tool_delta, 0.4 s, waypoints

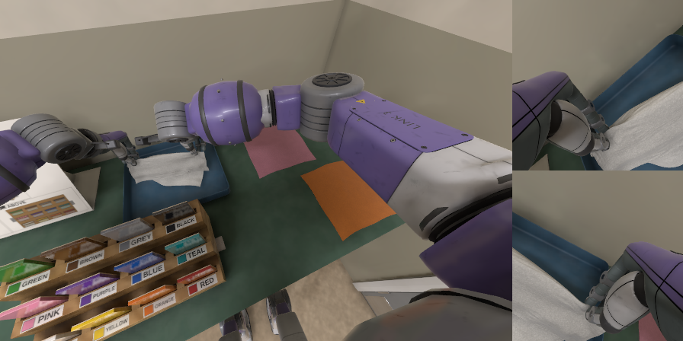R -200 417 377, 0 100 2, -22 -2 98, 0, tips 15 36 123, 22 49 125, 4 47 125, -12 47 122. L -383 417 335, 0 100 1, 22 1 -98, 0, tips 14 -37 126, 21 -53 126, 4 -51 126, -12 -47 122. Base. Head -15 55. Camera 542, 0 82 57, 100 0 0

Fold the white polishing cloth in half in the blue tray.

R507516483500500479500t501511496i498491496m501497499r500500500 L493519483500500478500t502480493i499511496m501507497r500500500 E501500
